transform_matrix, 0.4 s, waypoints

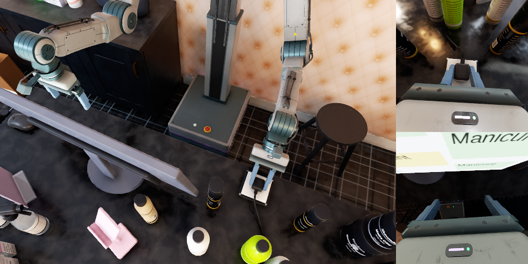R 723 -240 195, 0 0 -100, 0 -100 0, 110. L 701 403 46, 70 0 -72, 0 -100 0, 35. Camera 1037 329 859, -47 -19 -86, -39 92 0
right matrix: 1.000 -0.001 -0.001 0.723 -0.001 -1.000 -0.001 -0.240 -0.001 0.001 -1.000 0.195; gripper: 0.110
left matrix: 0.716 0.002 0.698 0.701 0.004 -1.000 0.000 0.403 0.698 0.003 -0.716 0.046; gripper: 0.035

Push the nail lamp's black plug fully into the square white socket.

right matrix: 1.000 0.000 -0.001 0.724 0.000 -1.000 -0.001 -0.240 -0.001 0.001 -1.000 0.194
left matrix: 0.738 -0.006 0.675 0.699 0.002 -1.000 -0.011 0.403 0.675 0.010 -0.738 0.020; gripper: 0.026
